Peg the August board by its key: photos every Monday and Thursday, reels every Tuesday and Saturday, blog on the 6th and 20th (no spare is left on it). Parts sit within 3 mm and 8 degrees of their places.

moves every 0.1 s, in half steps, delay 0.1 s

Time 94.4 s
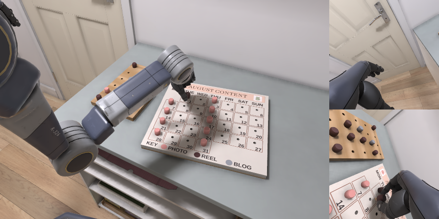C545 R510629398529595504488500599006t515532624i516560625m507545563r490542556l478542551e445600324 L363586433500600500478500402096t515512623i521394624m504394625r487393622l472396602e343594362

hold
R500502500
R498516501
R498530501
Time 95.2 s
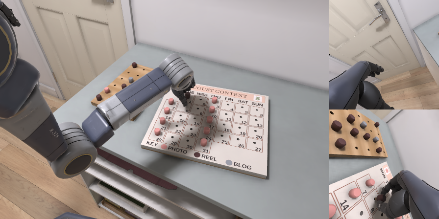C545 R510636398529596504488500599006t516532624i516560625m507545563r490543556l478542551e444600322 L363586433500600500478500402096t515512623i521394624m504394625r487393622l472396602e343594362

R499514498
hold
hold
hold
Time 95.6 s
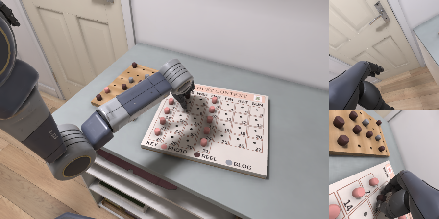C545 R510638398530595504488500599006t516532624i516560625m507545562r490543556l478542551e444600322 L363585433500600500478500402096t515512623i521394624m504394625r487393622l472396602e344594362

hold
hold
Rt501514496i502486495
R500500497t501506498i501494498
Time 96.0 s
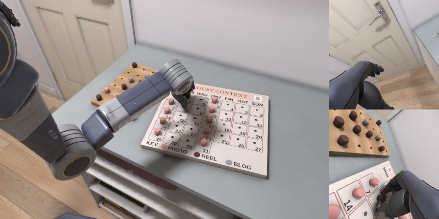C545 R510638398530595504488500599006t516532624i516560625m507545562r490543556l478542551e444600322 L363586433500600500478500402096t515512623i521394624m504394625r487393622l472396602e344594362

Rt500499500i500501500
R499496498t500498500i500502500
R499482498t500497500i500503500
R496468501t500496500i500503500
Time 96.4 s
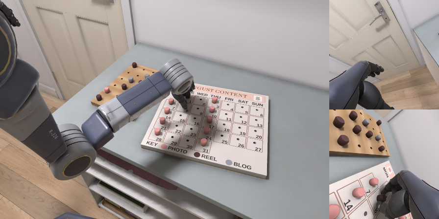C545 R510638398529596504488500599009t516530624i516563626m507545562r490543556l478542551e444600322 L363586433500600500478500402096t515512623i521394624m504394625r487393622l472396602e343594362

R483462507t500491500i500509500m500499504r500498503l501498502
R462462515500504500500t499493500m500499506r500497504l500499503
R443470523500508500500m499501507r500498506l501498505
R426480533500508500500m499500506l500499504
